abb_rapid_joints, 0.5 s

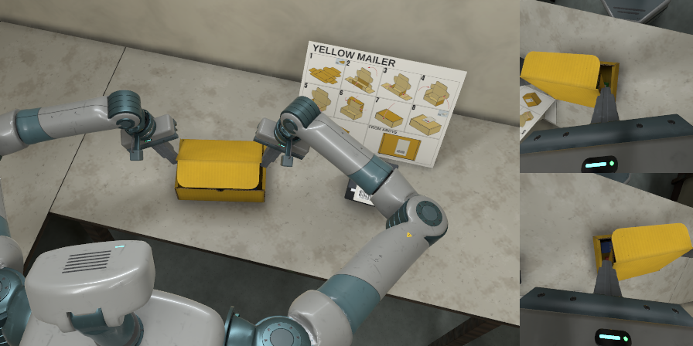R joints 68 38 -70 103 81 -83 65, 609 -132 144, 3 30 -95, 8 95 30, 0. L joints 72 39 -78 112 77 -78 91, 577 105 144, 11 -28 -95, -32 90 -30, 0. Torso joints 753. Base. Camera -73 -227 1396, 46 7 -89, 17 -99 1
T_ROB_R: MoveAbsJ [68.0,38.5,-69.8,102.9,81.2,-83.4,65.2], vmax, fine, tool0;
T_ROB_R: g_MoveTo 0.0;
T_ROB_L: MoveAbsJ [72.4,39.1,-78.4,112.5,76.6,-78.1,91.2], vmax, fine, tool0;
T_ROB_L: g_MoveTo 0.0;
Set_torso [752.6];
Set_base [0.0,0.0,0.0];

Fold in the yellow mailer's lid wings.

T_ROB_R: MoveAbsJ [67.7,39.1,-69.8,103.0,82.0,-82.8,64.3], vmax, fine, tool0;
T_ROB_L: MoveAbsJ [72.2,40.0,-78.6,113.1,77.0,-77.0,90.7], vmax, fine, tool0;
Set_base [0.2,0.0,0.0];
